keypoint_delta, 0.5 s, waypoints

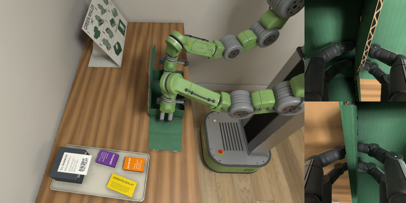R 77 834 713, -10 99 5, -6 5 -100, 4, tips 18 -11 143, 18 9 142, -18 9 142, -18 -11 143. L 63 856 486, -5 100 0, -6 0 -100, 6, tips 21 12 139, 18 -10 140, -18 -13 140, -18 13 140. Base. Camera 867, 0 83 55, 100 0 0

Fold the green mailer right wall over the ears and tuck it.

R500501499499499496500499505t500513493i500488495m500483492r500523486 L501505499499500466503500535t502521507i500487504m500491502r500509502 B500500500
